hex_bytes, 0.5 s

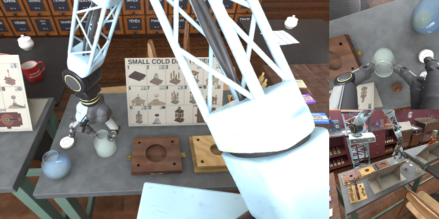R -236 663 520, 0 100 0, -97 0 25, 42, tips 0 -35 175, 30 109 169, 0 31 178, -30 109 169. Camera 765, 0 71 70, 100 -1 0

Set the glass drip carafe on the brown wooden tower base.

7914F65AA7FD7FB80ED1F800800800800794846800800800800794846
